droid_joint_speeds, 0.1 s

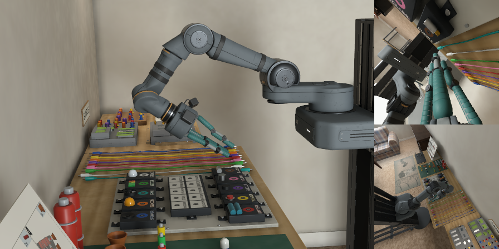R joints 13 -19 57 88 -28 109 -120, 390 15 76, -82 3 -58, 58 -3 -82, 23. Torso joints 712. Camera 596 1640 515, -5 -98 -21, -100 6 -3

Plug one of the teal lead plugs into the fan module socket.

[-0.06, 0.08, 0.47, -0.27, -0.06, 0.06, -0.08, 0.82, 0.001]
